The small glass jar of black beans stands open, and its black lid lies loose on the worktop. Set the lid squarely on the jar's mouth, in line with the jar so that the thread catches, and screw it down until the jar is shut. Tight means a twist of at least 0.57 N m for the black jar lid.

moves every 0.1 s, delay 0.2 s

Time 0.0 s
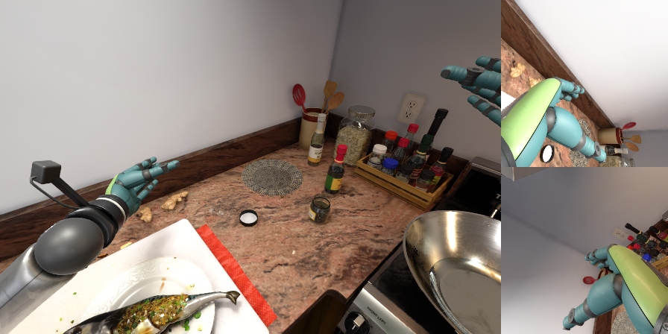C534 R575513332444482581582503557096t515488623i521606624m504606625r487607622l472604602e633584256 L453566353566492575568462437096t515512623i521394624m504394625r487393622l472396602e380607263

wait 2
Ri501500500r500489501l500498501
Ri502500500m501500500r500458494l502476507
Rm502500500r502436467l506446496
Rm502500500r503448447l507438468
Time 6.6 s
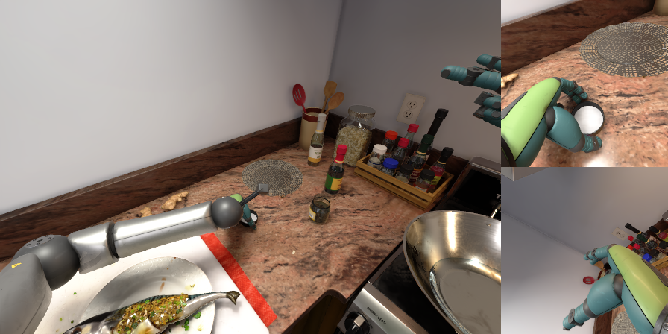C534 R575513332444482581582503557096t515488623i524605624m506606625r490540567l479539560e633584256 L499633378540589521540504408074t515497625i524408625m506408625r490460566l479461559e411589309

Lt500492500i500509500m500508500
L500500500500501500500t500489500i500513500m500512500
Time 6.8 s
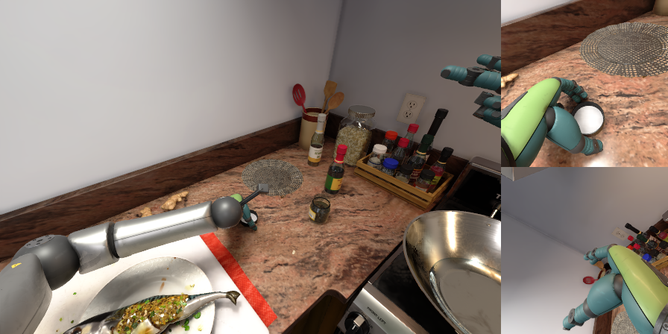C534 R575513332444482581582503557096t515488623i524605624m506606625r490540567l479539560e633584256 L499633378540589521540504408077t515499625i524407625m506407626r490460566l479461559e411589309

Lt500489500i500512500m500512500
L500500500500499500500t500490500i500512500m500512500
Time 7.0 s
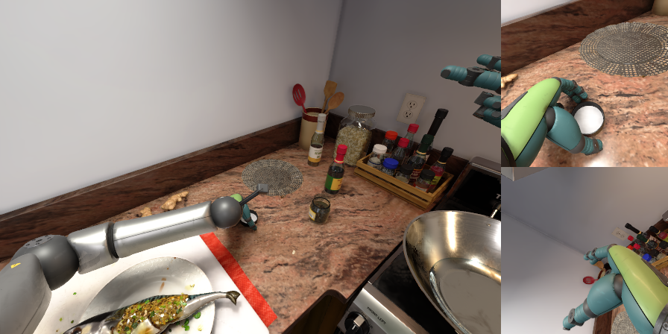C534 R575513332444482581582503557096t515488623i524605624m506606625r490540567l479539560e633584256 L499633378540589521539504408071t515497625i524411625m506410626r490460566l479461560e411589309

Lt500501500i500501500m500500499
Lt500494500i500501500m500501499r500500499l500500499
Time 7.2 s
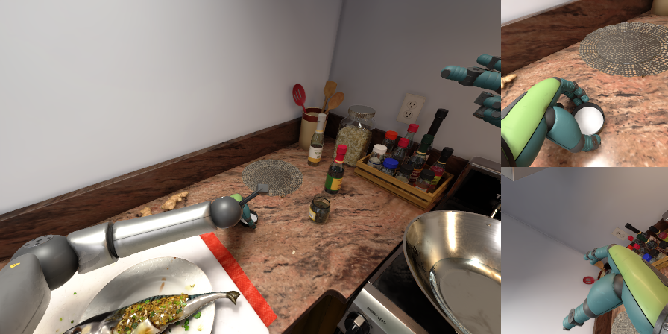C534 R575513332444482581582503557096t515488623i524605624m506606625r490540567l479539560e633584256 L499633378540589520539504408058t515491625i524418625m506418626r490460566l479461560e411589309

Lt500487499i499503499m500503498r500500497l500500497
Lt501484499i499505500m500506499l501500497
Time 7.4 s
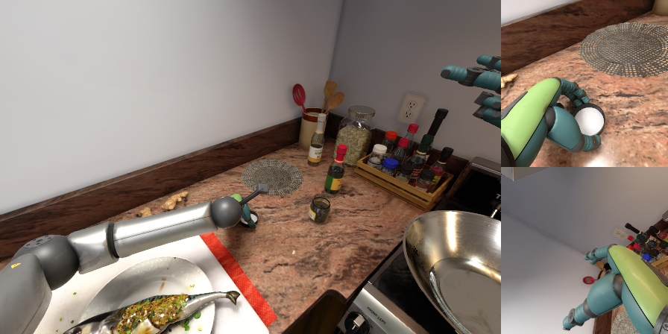C534 R575513332444482581582503557096t515488623i524605624m506606625r490540567l479539560e633584256 L499633378540589521540504408058t515493625i524420626m506419626r490460566l479461560e411589309

Li499506500r500500497
Lt501485499i499509500m500509499r500500497l501499498
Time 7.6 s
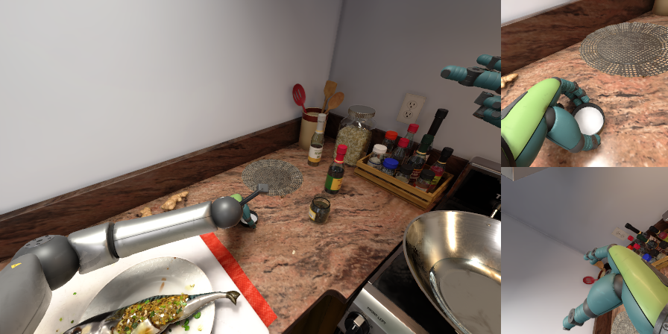C534 R575513332444482581582503557096t515488623i524605624m506606625r490540567l479539560e633584256 L499633378540589521540504408056t515490625i524419625m506418625r490460564l478461558e411589309

Rt500503501i500496501m500497500 Li499509499l501500498
R498501502500500499500t500504501i500495501m500498500 L500496500r500500497l500500498
R496502505499499497500t500516504i500490503m500492501r500500498l500500498 L500491500r500500497l500500498e498493503
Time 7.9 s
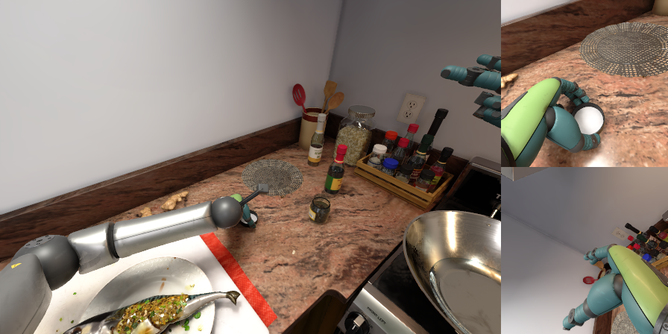C534 R575513332444482581582503557096t515488623i524605624m506606625r490540567l479539560e633584256 L499633378540589521540504408056t515490625i524419626m506419625r490460562l479461556e411589309

R494502509498499494500t500502501i500499500m500497500r500500499l501500500 L500485501499501498500e496490503
R492503512498499492500 L501481502497502495500m500507498r500499497l500499498
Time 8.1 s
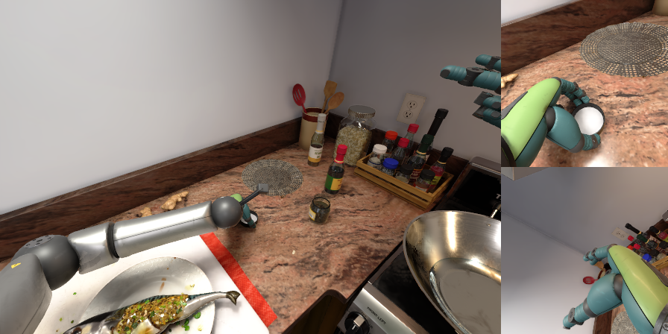C534 R575513332444483581582503557096t515490624i524602625m506604625r490540567l479539560e633584256 L499632378540589521540504408055t515490625i524420626m506419625r490460561l479460555e411589309

R489504514498499491500i500503499r500500501l500500501 L501480504495503491500
R489504515497499491500 L501482506494504487500
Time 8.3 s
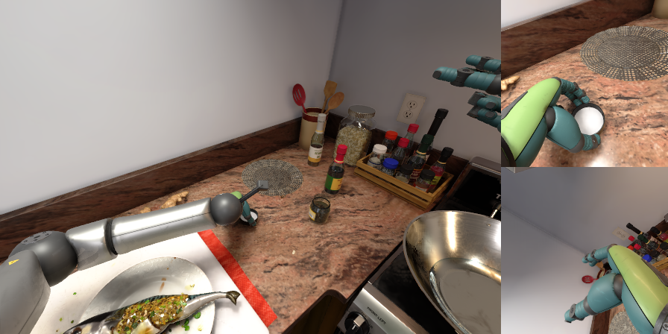C534 R573513334443486581582500558087t515498626i524598627m506600626r490540565l479539559e633583257 L499629378541589520539503408055t515490625i524420626m506419625r490460559l479460554e410587310

R488505515497498490500 L502481507493504485500m500507499r500499499l500499499
R488505514497498490500 L503483507493505484500
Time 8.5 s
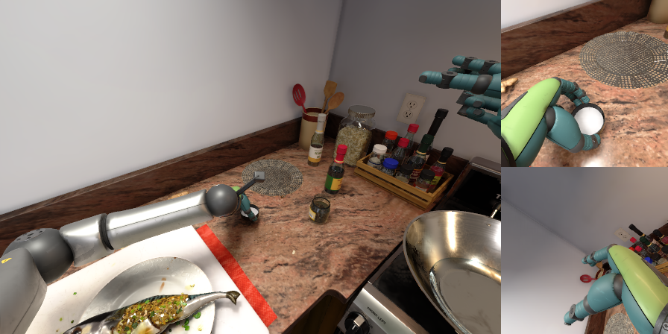C534 R571515337442491581581496558091t515493625i523597627m506601625r490540566l479539559e632582260 L500625379547587516537497407055t515490625i524420626m506419625r490459557l479460552e409585310

R489504514497499491500 L503483507493505484500
R488504515497499491500 L502484507492505484500r499499499l500499499
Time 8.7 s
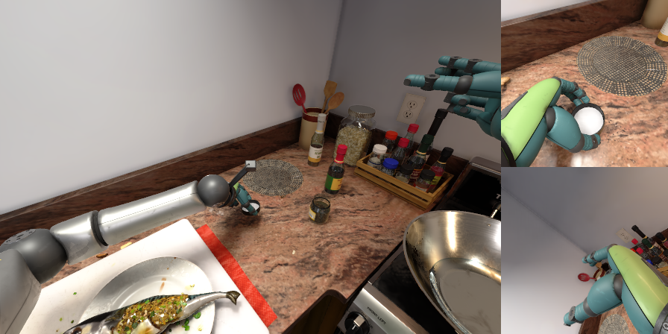C534 R569516341440497580580491559093t515492624i523598627m506601625r490540566l478539560e631581262 L501621380557582510534488407055t515490625i524420625m506419625r490459557l478459552e407584309

R489505515497498490500 L503484507492505484500e495497499
R489505515497498490500 L503484507493505483500
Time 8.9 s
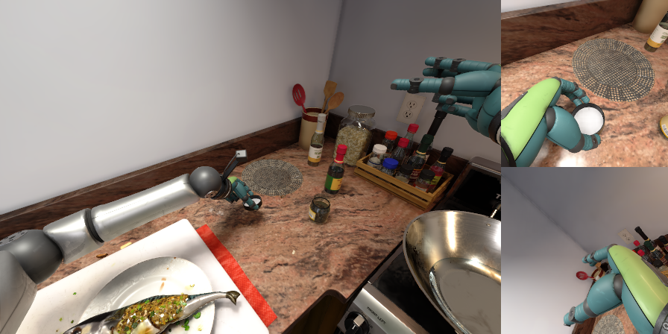C534 R566517344440503580579487560093t515492624i524599627m506601625r490540566l478539560e630580265 L502617381567575503528479406055t515490625i524420625m506419625r490459557l478459551e405584308

R489504515497498491500 L503483507493505483500
R488504515497499491500 L503484507492505484500
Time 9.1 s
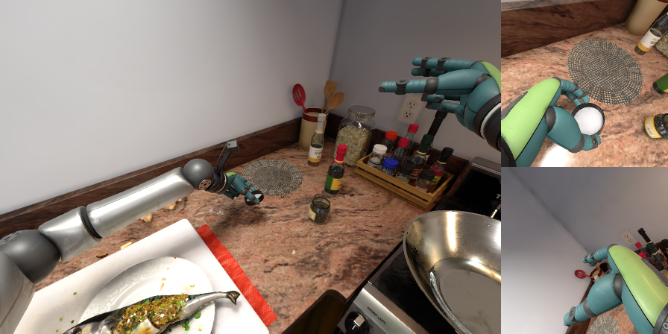C534 R564518347439510579577482562093t515492624i524599627m506601625r490540566l478539560e629578268 L503613382575566496521471407055t515490625i524420625m506419625r490458556l478458551e404584308

R489504514498499490500 L504484506492505484500
R489505514498498490500e495491510 L504484506492504484500
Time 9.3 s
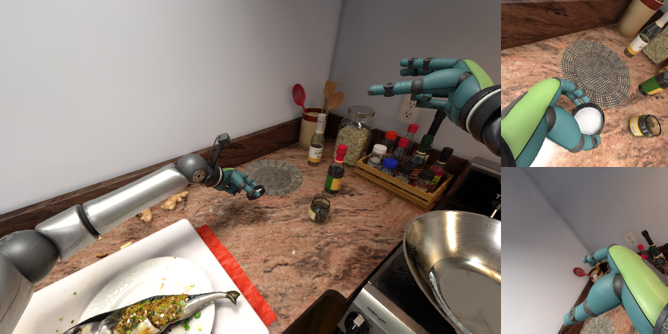C534 R561519350439516577574478563093t515492624i524599626m506601625r490540566l478539560e627577270 L503609384583555490514463408055t515490625i524420625m506419625r490458556l478458551e404584308

R488505515497498491500e495491511 L504484506493504484500
R488504515497499491500 L505485507493505484500
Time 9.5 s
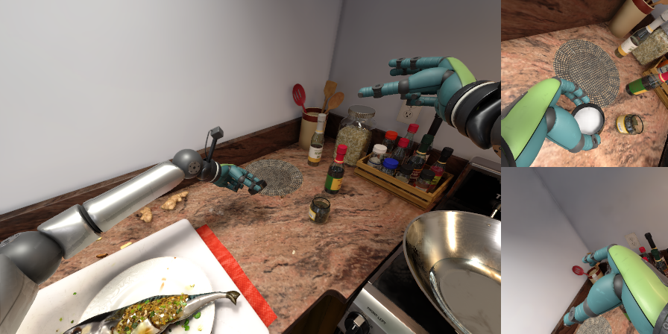C534 R559521353440522577572474564093t515492624i524599626m506601625r490540566l478539560e626575273 L504604385588544484505457410055t515490625i524420625m506419625r490458556l478458551e405585308

R489505515498498491500 L504485507492505483500
R490507515498497491500 L506485506492504483500
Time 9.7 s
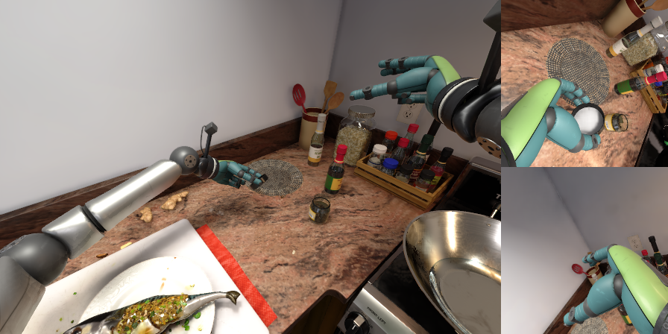C534 R556522357440528575569470566093t515492624i524599626m506601625r490540566l478539560e624573276 L506600386592532479497452412055t515490625i524420625m506419625r490458556l478458551e407587308

R491509516499496491500 L508485506491504484500
R491511517500495492500 L509485507491503485500
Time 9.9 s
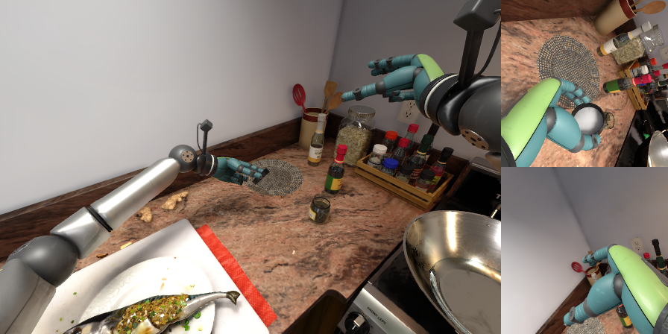C534 R554523360442533574566467567093t515492624i524599626m506601625r490540566l478539560e623572278 L507597388595519474488448416055t515490625i524420625m506419625r490458556l478458551e411589309

R492513517500495493500 L510485507490502485500
R493513517500494493500 L511485507489502485500
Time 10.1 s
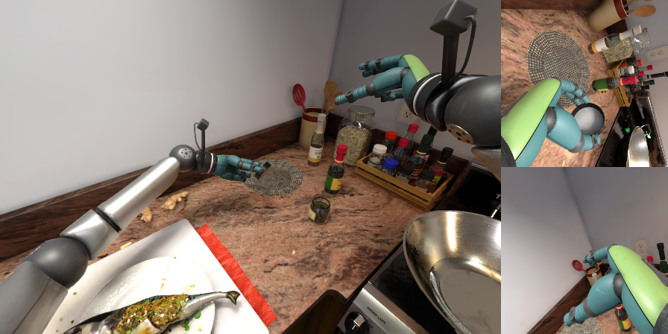C534 R552525364442538572562463569093t515492624i524599626m506601625r490540566l478539560e622572280 L508593389595505471478444420055t515490625i524420625m506419625r490458556l478458551e415591310

R493513517501493492500 L512485507489502485500
R493514517501494492500 L513485507489501485500
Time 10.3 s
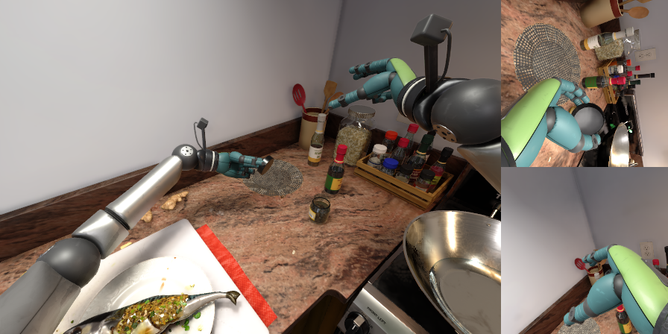C534 R550528367441542570557460572093t515492624i524599626m506601625r490540566l478539560e621572280 L510589390595492469470442424055t515490625i524420625m506419625r490458556l478458551e419593311

R492514517500494493500e498498503 L513486507489501486500
R492513517500494493500 L512485507489502485500
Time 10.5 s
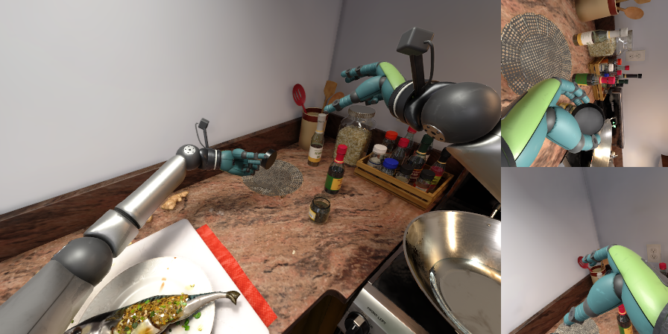C534 R548531371441545567550456574093t515492624i524599626m506601625r490540566l478539560e620573281 L513585392593479469462439430055t515490625i524420625m506419625r490458556l478458551e424594312

R493513518501494492500 L513484507489502485500
R492514518501493492500 L513485507489501485500
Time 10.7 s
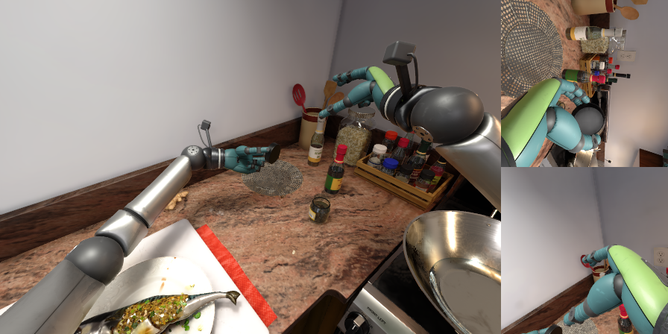C534 R546534375440548564544454577093t515492624i524599626m506601625r490540566l478539560e619572282 L516581394589466470455438435055t515490625i524420625m506419625r490458556l478458551e429594313

R493513517500493493500 L513485506489501485500
R493513516500494493500 L513485506489502485500
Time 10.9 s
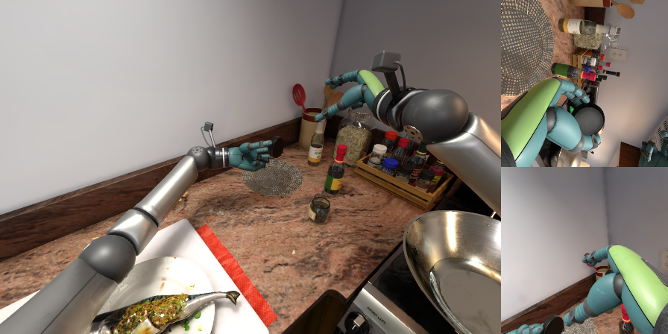C534 R545538379440552561538451578093t515492624i524599626m506601625r490540566l478539560e618572283 L518577395584454472447439441055t515490625i524420625m506419625r490458556l478458551e435594314

R492514517501494492500 L513484506489502485500
R492513518501494492500 L513484506489502486500
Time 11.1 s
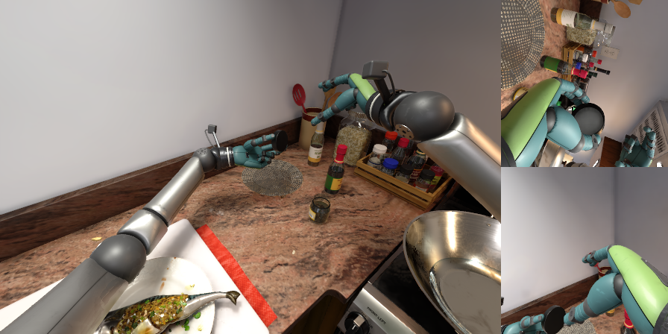C534 R543541382440555558531449580093t515492624i524599626m506601625r490540566l478539560e617571284 L521574397578442476440440447055t515490625i524420625m506419625r490458556l478458551e440594314

R493512516500494493500 L513485506490501486500
R493512515500494494500 L512486505490501487500
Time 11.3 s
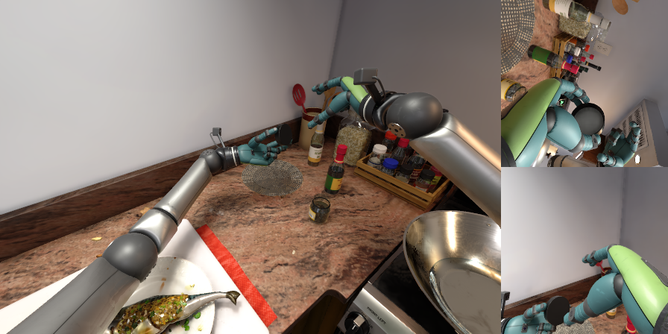C534 R541544386441558556524447581093t515492624i524599626m506601625r490540566l478539560e616571285 L523570398570432480432444453055t515490625i524420625m506419625r490458556l478458551e445594314

R495509512500496495500 L509490504492501490500
R496506507501498497500 L506493503495501493500
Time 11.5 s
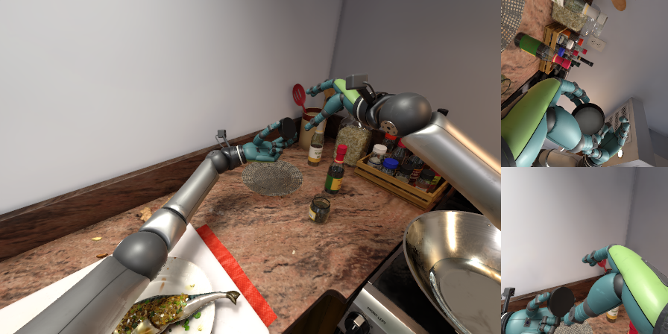C534 R540547390442562553517445582093t515492624i524599626m506601625r490540566l478539560e614570287 L526566400563423485426448458055t515490625i524420625m506419625r490458556l478458551e450593315

R499502503501499499500 L503497501
hold
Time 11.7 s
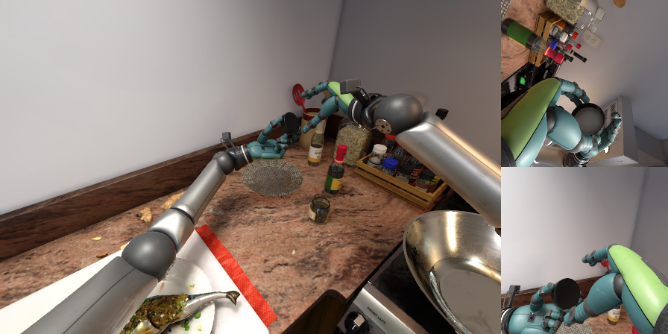C534 R538549392442564551512445583093t515492624i524599626m506601625r490540566l478539560e613569289 L528563401556418489421451462055t515490625i524420625m506419625r490458556l478458551e454593314

R500500500
hold
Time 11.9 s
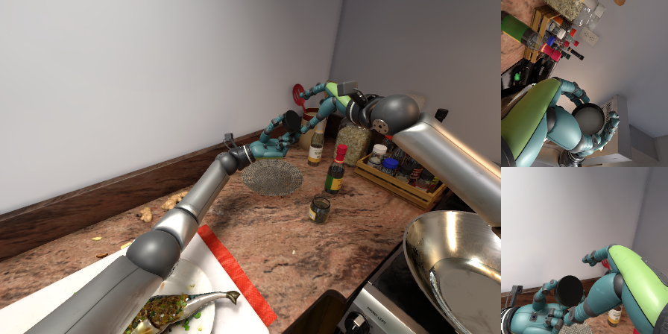C534 R538550393442564551510444582093t515492624i524599626m506601625r490540566l478539560e612569289 L529563401554416491420453463055t515490625i524420625m506419625r490458556l478458551e455592315

hold
hold
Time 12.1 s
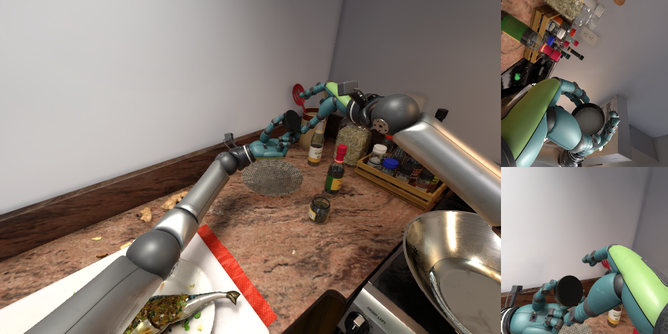C534 R538549393442564551510444582093t515492624i524599626m506601625r490540566l478539560e613569289 L528563401554416491420453463055t515490625i524420625m506419625r490458556l478458551e455592315

R496506503t500505500i500500499m500495500
R492511507500501500500i500495499
